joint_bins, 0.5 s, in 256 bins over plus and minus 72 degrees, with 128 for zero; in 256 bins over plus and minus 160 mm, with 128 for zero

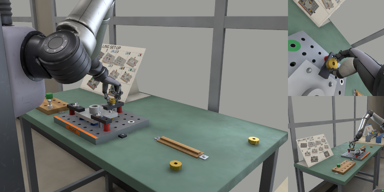R joints 133 4 25 110 84 47 -48, 504 -94 90, 0 0 -100, 79 -61 -1, 23, tips 9 24 104, 20 60 105, 5 58 104, -9 36 47. Torso joints 757. Base. Camera -497 -508 421, 93 25 -28, 26 -96 0

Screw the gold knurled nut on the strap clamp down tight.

129 129 127 130 125 126 128 24 129 128 127 128 128 128 128 128 128 128 128 128 128 128 128 128
